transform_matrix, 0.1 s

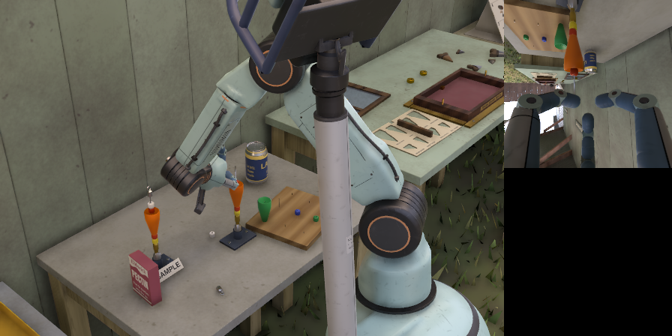R 480 26 236, 45 -76 -47, 85 22 47, 25, tips 0 -21 133, 18 10 133, -18 10 132. Base. Camera -665 917 1119, 65 -56 -52, -66 -75 -2
matrix: 0.257 0.855 0.451 0.480 0.613 0.216 -0.760 0.026 -0.747 0.472 -0.468 0.236; gripper: 0.025; thumb: 0.000 -0.021 0.133; index: 0.018 0.010 0.133; middle: -0.018 0.010 0.132
base: 0.000 0.000 0.000

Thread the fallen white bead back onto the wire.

matrix: 0.244 0.892 0.382 0.491 0.703 0.108 -0.703 0.027 -0.668 0.440 -0.601 0.238; gripper: 0.026; middle: -0.018 0.011 0.133
